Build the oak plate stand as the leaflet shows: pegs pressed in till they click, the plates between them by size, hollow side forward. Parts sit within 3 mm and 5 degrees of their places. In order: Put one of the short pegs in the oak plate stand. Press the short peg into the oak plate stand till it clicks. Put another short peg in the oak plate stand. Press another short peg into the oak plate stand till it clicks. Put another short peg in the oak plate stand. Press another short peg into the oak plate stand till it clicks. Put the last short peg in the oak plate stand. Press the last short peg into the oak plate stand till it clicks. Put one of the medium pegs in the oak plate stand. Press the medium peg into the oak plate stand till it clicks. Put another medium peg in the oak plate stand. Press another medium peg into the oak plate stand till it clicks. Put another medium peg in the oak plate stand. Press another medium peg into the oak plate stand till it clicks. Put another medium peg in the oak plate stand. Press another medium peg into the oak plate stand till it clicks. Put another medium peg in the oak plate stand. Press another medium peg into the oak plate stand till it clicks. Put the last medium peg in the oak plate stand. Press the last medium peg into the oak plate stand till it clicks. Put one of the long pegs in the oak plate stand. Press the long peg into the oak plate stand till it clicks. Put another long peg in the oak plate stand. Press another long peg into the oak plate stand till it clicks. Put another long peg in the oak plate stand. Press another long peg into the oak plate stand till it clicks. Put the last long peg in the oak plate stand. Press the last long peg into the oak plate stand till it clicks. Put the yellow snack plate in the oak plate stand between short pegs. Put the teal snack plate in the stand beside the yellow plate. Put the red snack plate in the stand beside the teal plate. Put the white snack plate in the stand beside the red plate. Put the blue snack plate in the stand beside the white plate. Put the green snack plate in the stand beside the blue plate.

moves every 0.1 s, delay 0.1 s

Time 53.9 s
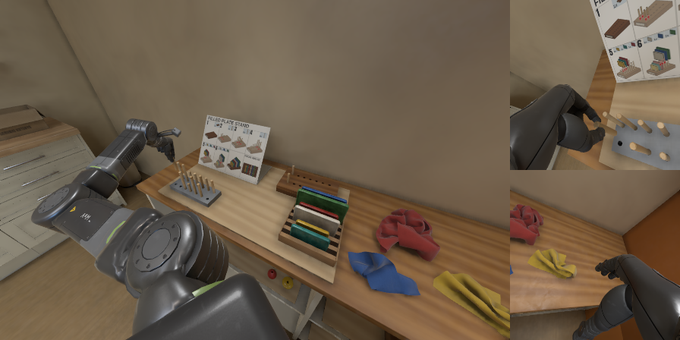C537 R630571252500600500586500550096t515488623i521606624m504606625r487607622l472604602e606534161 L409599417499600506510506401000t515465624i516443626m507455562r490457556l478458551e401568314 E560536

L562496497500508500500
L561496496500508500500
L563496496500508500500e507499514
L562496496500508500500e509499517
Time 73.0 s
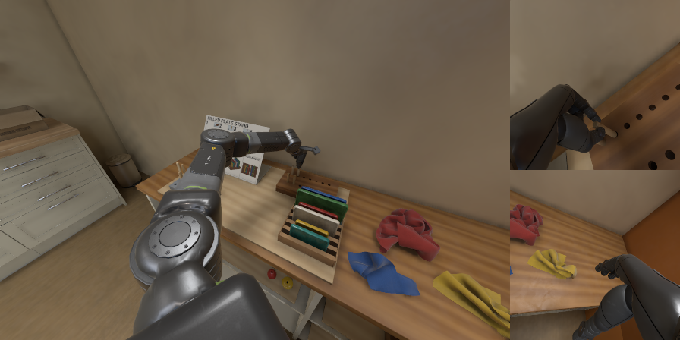C537 R630571252500600500586500550096t515488623i521606624m504606625r487607622l472604602e605534160 L552619426506599508443510418000t516464624i516443626m506455562r490457556l478458551e469558361 E560536

hold
hold
hold
L499500499
L499502499t500491497i502511496
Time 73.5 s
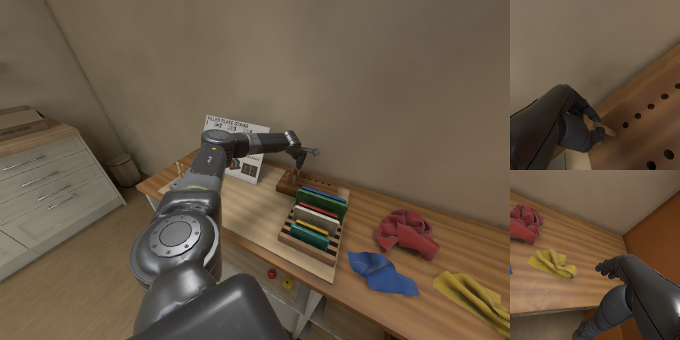C537 R630571252500600500586500550096t515488623i521606624m504606625r487607622l472604602e605534160 L552620426506599508443510418000t516464624i516443626m506455562r490457556l478458551e469558361 E560536

Lt500497499i501504499
Lt500501500i500499500
Lt500501500
L500499499t500502500i499498500
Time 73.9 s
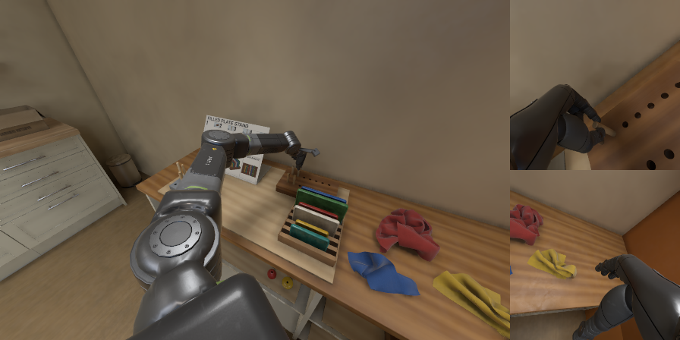C537 R630571252500600500586500550096t515488623i521606624m504606625r487607622l472604602e605534160 L552621426506599508443510418003t515466624i516441626m506455562r490457556l478458551e469558361 E560536

Lt500502500i499498500
Lt500505500i499494500m500500502r500501501l500501501
Lr500501502
Li500497500m500501507r500502506l501502505
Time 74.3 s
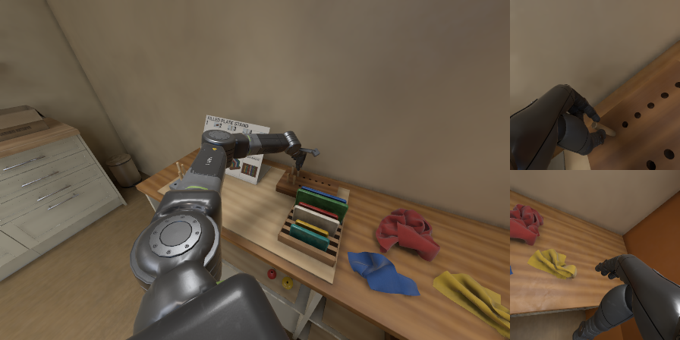C537 R630571252500600500586500550096t515488623i521606624m504606625r487607622l472604602e605534160 L552621426506599508443510418009t515470624i515436626m506455564r490458557l478459551e469558361 E560536

Lt500501501m500503506r500501504l501501504
L500497499m500501507r500503504l501501506
L500488499m500500505r500501505
L500479499l500501504
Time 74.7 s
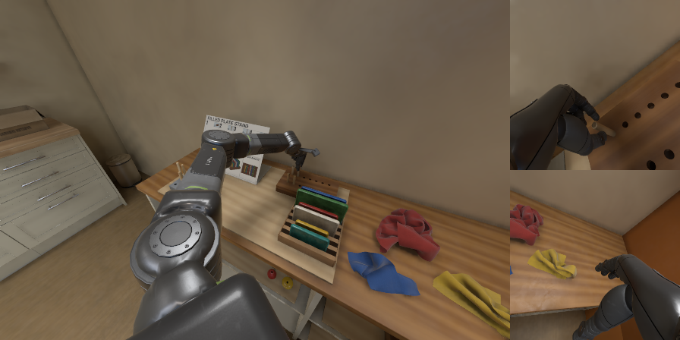C537 R630571252500600500586500550096t515488623i521606624m504606625r487607622l472604602e605534160 L552620426506599508443510418010t515471625i515436626m506457572r490461563l479461558e469558361 E560536

L500478500498500502500r500499503l500500502
L502484502496500504500m500500501e513492501
L506491506494500505500r500500501e523494500
L508496509494501504500e530497501
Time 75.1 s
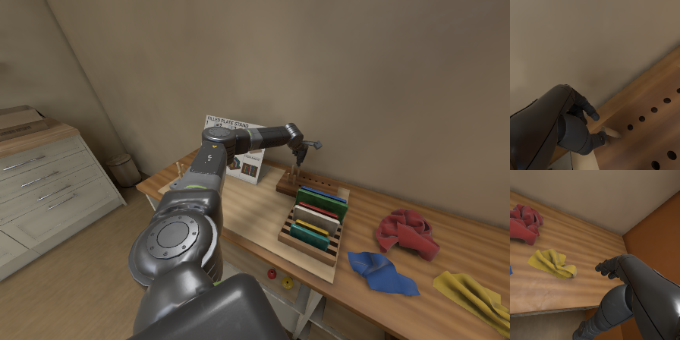C537 R630571252500600500586500550096t515488623i521606624m504606625r487607622l472604602e605534160 L553614427502600504443504418010t515471625i515436626m506457574r490460566l478461560e473555362 E560536

L506501507496500503500
L503504504
L500508500
L497511499
